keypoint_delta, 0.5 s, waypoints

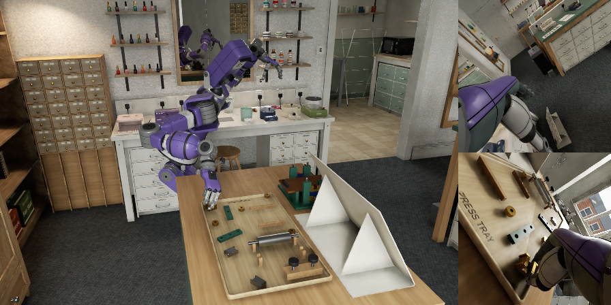R -99 693 1167, -31 94 -15, 45 0 -89, 8, tips 15 30 124, 16 63 125, 6 43 71, -10 40 63. L 260 375 2160, 0 100 0, -97 0 -24, 96, tips 15 12 123, 21 -106 124, 4 -106 125, -13 -107 122. Base. Camera 1580, -1 37 93, 100 2 0

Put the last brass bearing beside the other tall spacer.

R500488500504501493497501507t505540479i509459477m500500495r500501494 L500500500 B500500500
